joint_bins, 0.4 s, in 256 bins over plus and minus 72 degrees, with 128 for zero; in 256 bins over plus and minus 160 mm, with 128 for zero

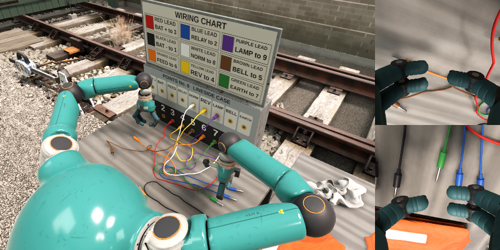R joints 111 77 -77 126 101 -85 57, 407 -191 937, 0 0 -100, 96 27 0, 21, tips 0 -19 130, 12 18 131, -12 19 130. L joints 97 77 -64 96 -82 95 -32, 516 303 934, -4 -1 -100, 27 -96 -1, 21, tips 0 20 130, 12 -19 131, -12 -18 131. Torso joints 414. Base. Camera -148 -447 1705, 63 48 -62, 61 -79 1

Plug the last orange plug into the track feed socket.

126 121 126 128 123 131 150 41 128 128 128 128 128 128 128 128 128 124 134 129 137 126 126 75 43 128 128 128 128 128 128 128 128 128 128 128 128 128
